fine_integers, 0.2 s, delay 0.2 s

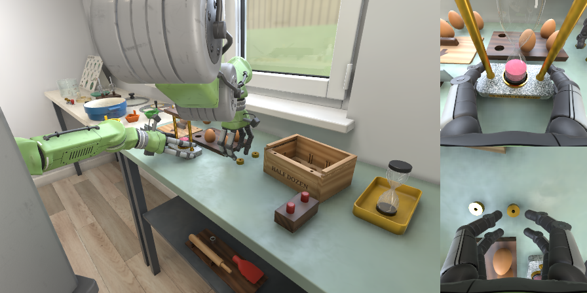R 502 -175 35, 0 0 -100, -85 53 0, 38, tips 19 -27 147, 18 27 146, -18 27 147, -18 -27 147. L 533 39 30, 77 -47 -42, -52 -85 0, 102, tips 18 63 149, 18 -55 151, -18 -73 146, -18 79 144. Base. Camera -190 -322 390, 87 25 -43, 26 -96 -4
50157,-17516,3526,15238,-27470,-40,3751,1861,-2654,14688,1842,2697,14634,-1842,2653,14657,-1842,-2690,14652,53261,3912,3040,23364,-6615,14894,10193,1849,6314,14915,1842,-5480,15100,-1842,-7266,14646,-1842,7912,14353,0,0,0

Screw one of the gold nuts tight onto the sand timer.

50115,-17587,1761,15253,-27470,-33,3794,1859,-2675,14693,1842,2729,14641,-1842,2653,14657,-1842,-2696,14624,53252,3893,3062,23338,-6596,14911,8678,1849,5843,15012,1842,-3669,15198,-1842,-4852,15246,-1842,4435,15241,-1,7,-1
